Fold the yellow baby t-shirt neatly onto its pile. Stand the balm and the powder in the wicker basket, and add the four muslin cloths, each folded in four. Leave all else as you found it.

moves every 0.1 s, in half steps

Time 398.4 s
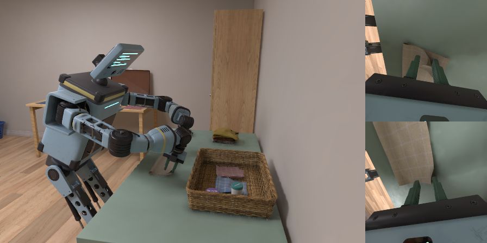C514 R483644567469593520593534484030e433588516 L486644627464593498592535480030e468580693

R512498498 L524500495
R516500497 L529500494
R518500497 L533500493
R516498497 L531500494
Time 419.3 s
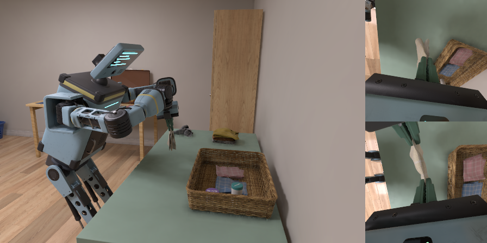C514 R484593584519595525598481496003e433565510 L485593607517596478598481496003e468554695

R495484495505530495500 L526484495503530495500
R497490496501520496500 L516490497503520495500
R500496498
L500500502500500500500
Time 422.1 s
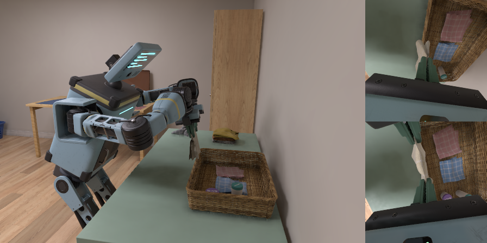C514 R513590546525594523596479481003e461564471 L518591569516596477596479481003e498553657

B531473499
B526478499
B519484499
B511491499
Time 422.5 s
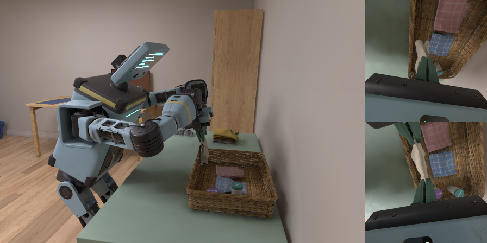C514 R522590533525594523596479480003e470564459 L527591557516596477596479481003e508553644

hold
hold
hold
hold
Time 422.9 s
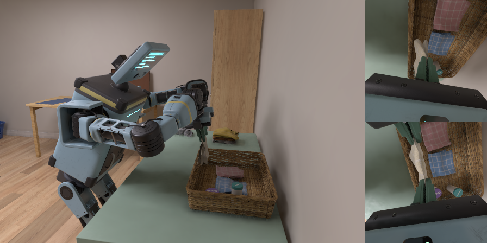C514 R522590533526594523596479480003e470564458 L527591557516596477596479481003e508553643

hold
hold
hold
hold
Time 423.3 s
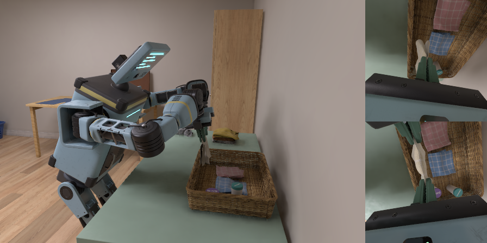C514 R523590533525594523596479480003e470564458 L527591556516596477596479481003e508553643

hold
hold
hold
hold
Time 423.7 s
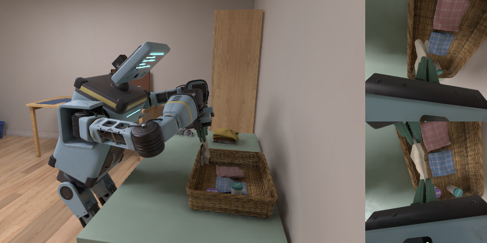C514 R523590533525594523596479480003e470564458 L528591556516596477596479480003e508553643

hold
hold
hold
hold
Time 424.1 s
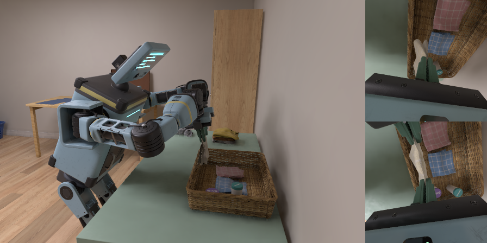C514 R523590533525594523596479480003e470564458 L528591556516596477596479480003e508553643

hold
hold
R523500493500500498500 L523500491500500498500
R546500484 L546500484499500496500
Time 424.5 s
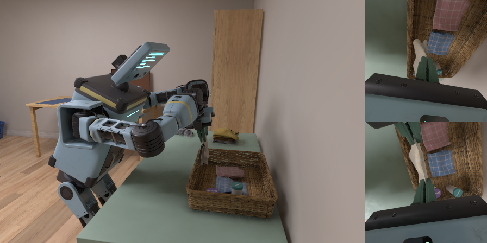C514 R524590532526594523596478480003e470564458 L529591556517596477596479481003e508553643

R557504480499500496500 L557504480
R558504482 L557504480497500496500
R556504482497500496500 L555504480497500495500
R556504482497500496500 L554504483
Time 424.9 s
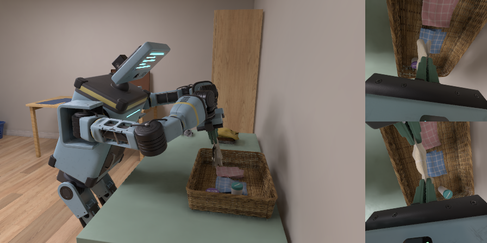C514 R536591528527594522595477481003e472564461 L541592551519595476595476481003e509554637

R554506485499500494500 L554506485499500496500
R556506484499500494500 L554508485499500496500e502500471
R556506486 L556508484499498494500e500496471
R555506489497500496500 L556506486497498495500
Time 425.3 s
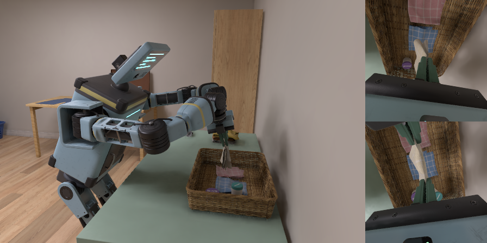C514 R548593525530593521595474481003e475564466 L553593548521595475595474481003e510555630

R555510489497500495500 L554508487497500495500
R555516489499500494500 L555516489499500494500
R555518489499500494500 L555518489499500494500
R557522488498502492500 L554522487497500495500
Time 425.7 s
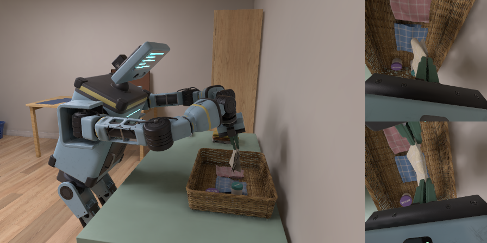C514 R560595523533592520594471482003e478564472 L565596546524593474594471482003e510557623

R557526488498502492500 L555526489496500493500
R555530489499500494500 L555532489498500492500
R553534489497500495500 L555536489499500494500
R553538489496500493500 L555536489499500494500
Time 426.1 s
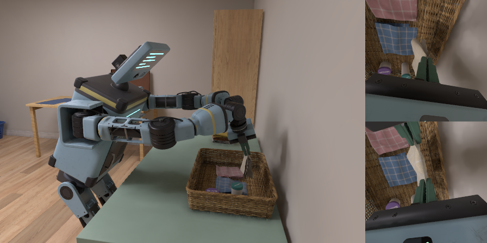C514 R572602520536591518593467482003e481566481 L577603543528592472593467482003e509561614

R553538491 L553536489496500493500
R551536491499502494500 L549536490496500493500
R534522495 L533526493
R514508497
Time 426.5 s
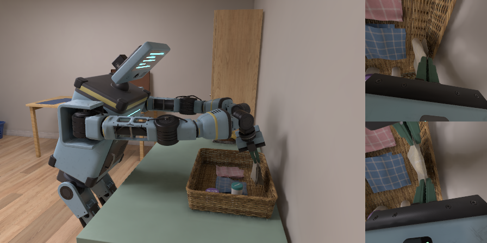C514 R582609518539590517591464482003e484567493 L586610542531591471591463482003e506565602

R502498500500500498500
hold
hold
hold
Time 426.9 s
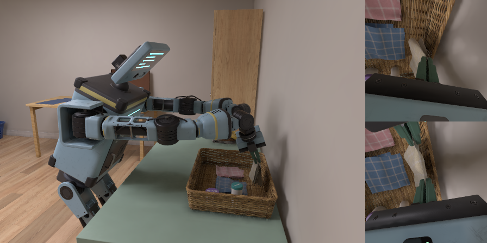C514 R582609518540590517591463482003e484566494 L586610541531590471591463483003e506565601

hold
hold
R498500502
hold
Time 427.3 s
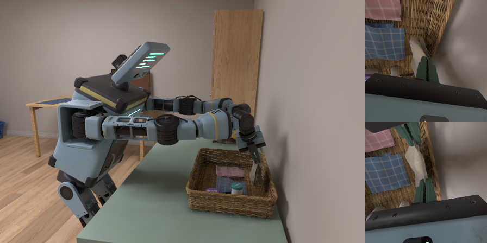C514 R582609519540590517591463482003e484567493 L586610541531590471591463483003e506565601

hold
hold
hold
hold
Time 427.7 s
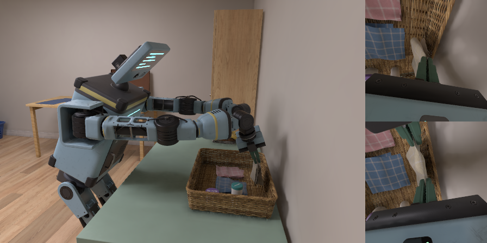C514 R582609519540590517591463482003e484567493 L586610541531590471591463483003e506565601

hold
hold
hold
hold
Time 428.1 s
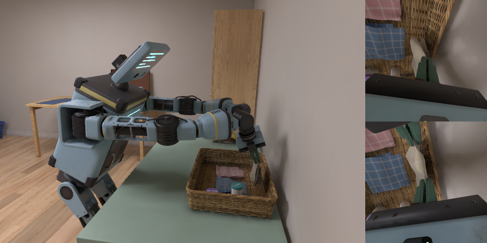C514 R582609519540590517591463482003e484567493 L586610541531590471591463483003e506565601

hold
hold
hold
hold
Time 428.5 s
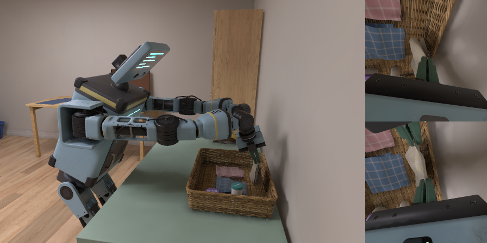C514 R582609519540590517591463482003e484567493 L586610541531590471591463483003e506565601

R509512504500500498500 L508512507500502498500
R514522509499500496500 L515522511501502496500
R515528513499500494500 L517528513499500494500
R514526509499500494500 L512526508499500494500
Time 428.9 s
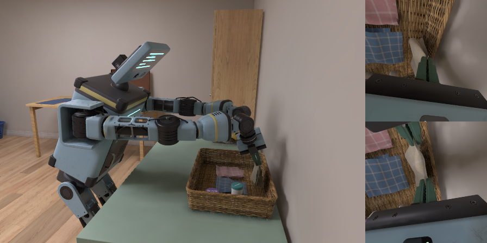C514 R584613520542589516590461482003e485568497 L589614543533589470590460482003e506567602

R509528506499500496500 L508526507499500494500
R505526505499500496500 L505524503
R500524502499500496500 L501526504500500498500
R496524501 L496524501
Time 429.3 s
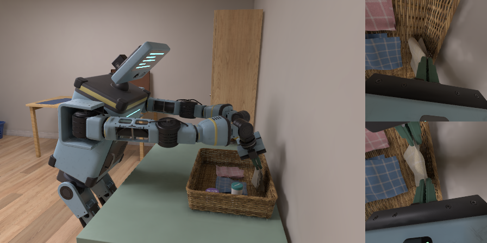C514 R585619521545588516589458483003e485571498 L590619544536588470589458482003e507570605

R492524500 L492522502
R490520502 L488520502
R482514504500500502500 L482514504e510502531
R475510505 L477510505500500502500e510496537
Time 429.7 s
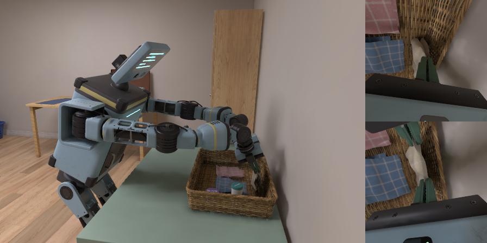C514 R583623522545588516589458483003e484575492 L587623545536588470589458482003e508573610

R466506505501500504500 L467506509501500504500
R461506508 L461506508
R461506508501500504500 L461504508501502504500
R463508508501500504500 L463508508501502506500
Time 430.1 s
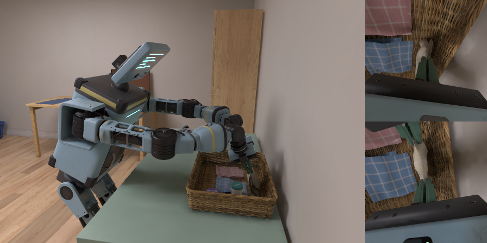C514 R575624523543589516590460482003e481577482 L580625546534589471590459482003e510572620

R467510507501500504500 L467510507
R471510506 L471510506
R474512503500500502500 L475512505500500502500
R477514505501500504500 L477514505501500504500
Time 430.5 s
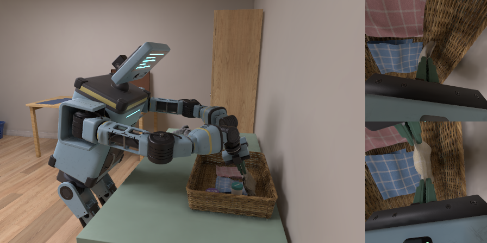C514 R569626525541590516591461482003e479579476 L573627548533590471590461481003e510573625

R478518505 L477516505501500504500
R477518505 L477516505
R477518505500500502500 L478518505500500502500
R477516505 L477518505501500504500
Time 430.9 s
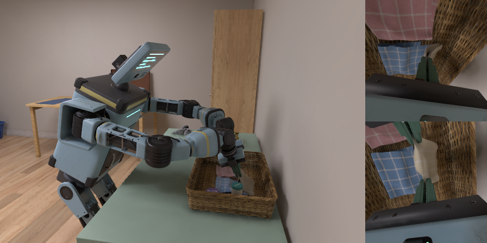C514 R564630525540590517591463482003e477581473 L569630549531591471591463481003e510575629

R477518505500500502500 L477518505
R476520503500500502500 L477520505
R477522505 L477520505e499504515
R477522505500500502500 L477522505e499502515
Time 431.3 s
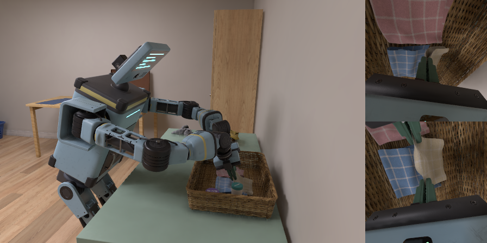C514 R559634526539591517592464482003e475584470 L563635550530591472592464481003e510577632

R477522505 L477520505500500502500
R477524505500500502500 L475524505
R477524505 L477524505
R477524505 L477524505
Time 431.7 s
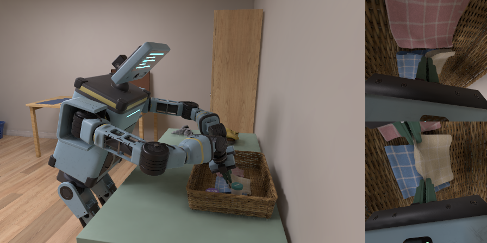C514 R554639527538591517592465482003e474586468 L558639551529591472592465482003e510578635

R486516503 L484516503500500502500
hold
R500500500
hold
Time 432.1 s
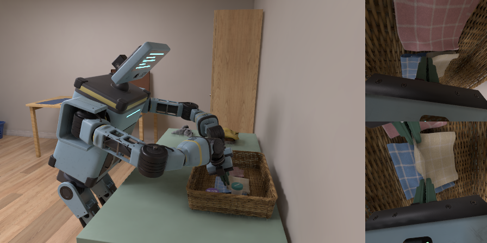C514 R552641528538591517592465482003e473587467 L556641551528592472592466482003e509579635

R500498500500500502510 L500498500500500500510
R500496500500500502506 L500498500500500500507
R500494500500500500507 L500496498498500500507
R498494500 L500494498
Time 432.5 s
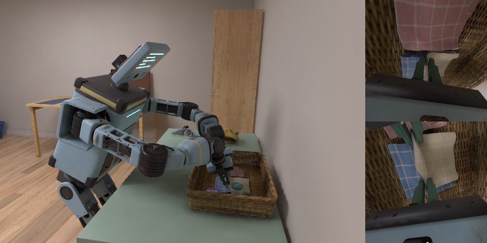C514 R552640528537591517592466482011e473587467 L556641551528592472592466482017e509579635

R498494500500500500515 L498494500500500500509
R496496501 L498496500
R494496501 L496496501
R492496502500500502500 L492496502
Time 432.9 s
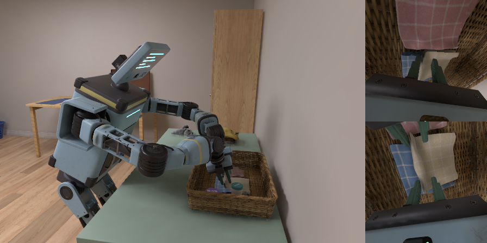C514 R551639528537591517592466482026e473587467 L556640551528592472592466482026e509579636

R486496503 L486496503500500502500
R480498504501500504500 L480498504501500504500
R477500505501500504500 L476498503501500504500
R473498506501500504500 L473498506501500504500
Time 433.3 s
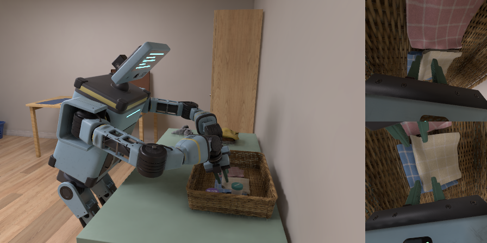C514 R547639529535592518593468482026e472587465 L552639552526592472593468482026e509578638

R472498504501500504500 L473498506501500504500
R477498505501500504500 L477496505
R481494506501500504500 L480494504501500504500
R486480503501500506500 L486480503501500506500
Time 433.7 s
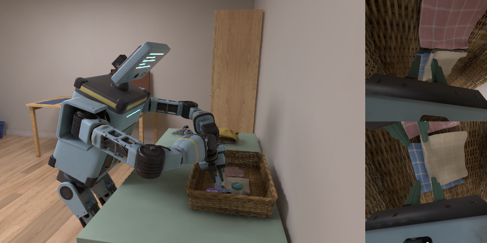C514 R542638530532593518594471482026e471587463 L547639553524593472594470482026e509578640

R490464502501500506500 L490466502502500508500
R492450502501500506500 L492450502502500508500e502468502
R492440500502500508505 L493442504501500506497e503462504
R489436494501498506500 L496438509503500504497
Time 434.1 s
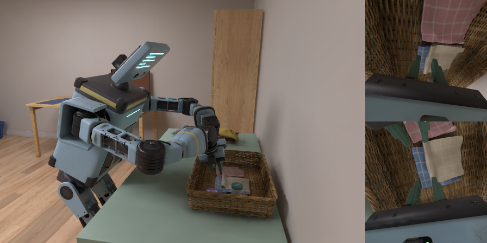C514 R540628530528594519595475481031e472581463 L545628553520594473595475481025e510572640

R481440488499494506505 L497444515505498505497
R471440479499494506500 L499444525505498503500
R465438469501494504504 L501446536505498503500
R457438460499494504500 L504444546505498503500
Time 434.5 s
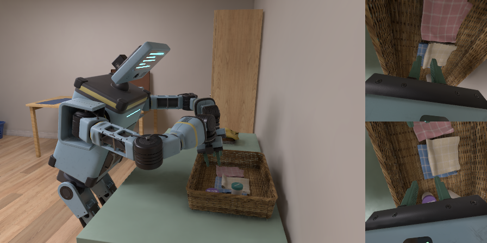C514 R534615526524595520597479485040e469575458 L544616558518596476596478482022e509566644

R456440456499496506500 L504446546505498503500
R472464471 L502466530504498501497
R490488490500498502500
hold
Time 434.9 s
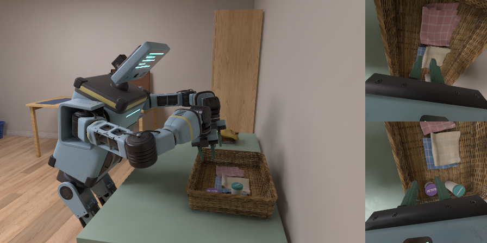C514 R528606520521596521597481487040e466572452 L545609565517596479596479482019e508562648

hold
hold
hold
L500500502
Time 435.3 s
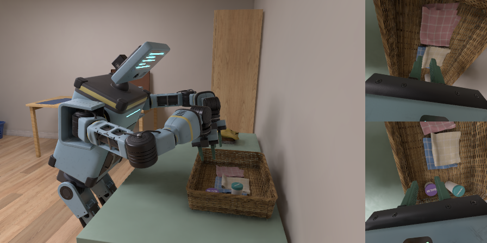C514 R528606520521596521597481488040e466572452 L545609565517596479596479483019e508562648

hold
hold
hold
R507500505496488499503 L515500505502500498500
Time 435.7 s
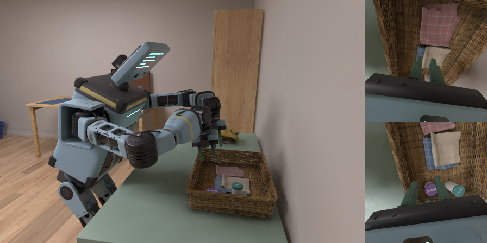C514 R528606520521596521597481488040e466572452 L545609565517596479596479483019e508562648

R515502511489474498506 L533502511504500497497
R517504515487468497500 L540506516504498497500
R517504513487468497503 L540508516503498495497e501494496
R517504513487468497500 L537508513503500495500
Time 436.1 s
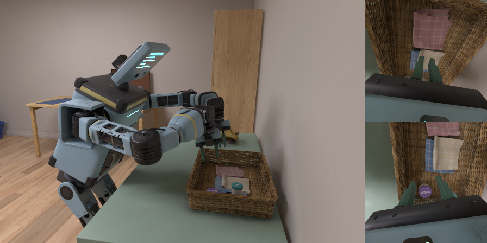C514 R531607522519597517597479510049e469570457 L552610568519596482596478483014e509562647

R517508513489468496503 L535506511503500495500
R517510513489468496500 L533512513505498497500
R517510513487468497500 L533514513505498497496
R515510513487468497500 L532514514503500495500
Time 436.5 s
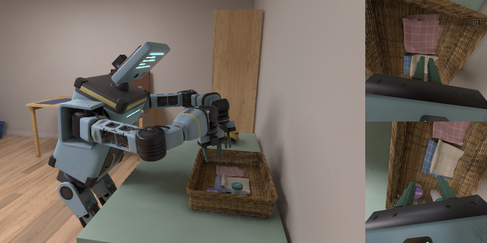C514 R535609525518598512591479535052e473569462 L560612571522596485595476483009e509562645

R515512515489468496505 L532514514503500495500
R517514513489470496500 L532516514504498497500
R517514513487470497503 L529516510504498497500
R515514513487468497500 L527516511505500495500
